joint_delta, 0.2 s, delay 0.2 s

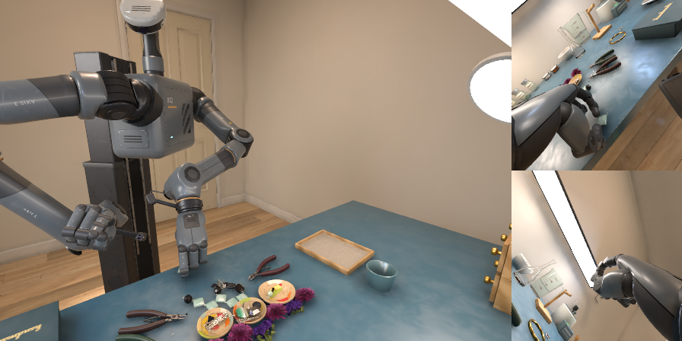R joints -67 66 -19 125 -74 -109 121, 171 -502 897, 25 -91 -33, 42 -20 88, 0, tips 36 77 95, 29 110 120, 6 40 65, -13 38 60. L joints 63 -8 -97 88 24 -59 67, 271 -330 761, -1 -1 -100, -48 88 0, 5, tips 17 -30 107, 25 -59 110, 6 -45 64, -14 -43 57. Torso joints 608. Camera 497 -820 1129, -13 96 -24, 99 13 0

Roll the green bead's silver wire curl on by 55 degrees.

R500500500500500500499500t500500500i500499500m500500500r500500500 L499499497499497497501495t501491497i499509495m500500500r500500499
